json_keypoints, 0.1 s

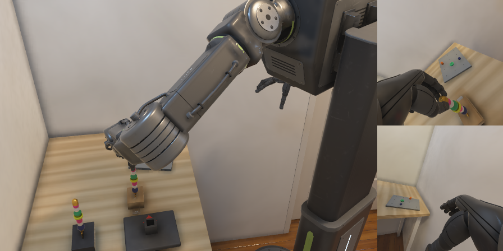R 279 -141 206, 19 47 -86, 91 25 34, 81, tips 13 -10 103, 18 89 104, 3 90 105, -11 90 102, -24 88 86. L 336 378 147, 0 0 -100, -86 51 0, 7, tips 13 -29 105, 20 -50 105, 5 -49 105, -8 -36 47, -18 -35 43. Base. Camera -451 785 882, 65 -51 -57, -62 -78 -1
{"right": {"points": [256.3, -198.3, 309.2, 233.9, -154.0, 189.0, 325.0, -128.7, 223.3], "thumb": [12.6, -10.4, 103.3], "index": [17.7, 89.0, 104.3], "middle": [3.3, 89.6, 105.3], "ring": [-10.5, 89.9, 102.2], "little": [-23.6, 87.9, 85.7]}, "left": {"points": [336.6, 377.5, 267.3, 324.6, 384.8, 147.4, 348.2, 370.8, 147.3], "thumb": [12.9, -29.3, 104.8], "index": [19.6, -49.6, 105.0], "middle": [4.8, -49.1, 104.8], "ring": [-8.3, -35.7, 47.2], "little": [-18.1, -34.8, 43.0]}, "base": [0.0, 0.0, 0.000]}

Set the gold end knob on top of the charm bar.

{"right": {"points": [256.7, -198.6, 309.1, 234.0, -154.2, 188.9, 325.1, -129.0, 223.1], "thumb": [12.5, -10.3, 103.3]}, "left": {"points": [336.9, 381.2, 268.2, 330.8, 389.4, 148.3, 343.0, 373.6, 148.2], "thumb": [13.6, -41.1, 101.2], "index": [18.3, -42.6, 102.4], "middle": [5.6, -44.8, 102.7], "ring": [-8.4, -35.5, 47.1], "little": [-17.8, -34.8, 42.9]}, "base": [-0.2, 0.0, 0.000]}
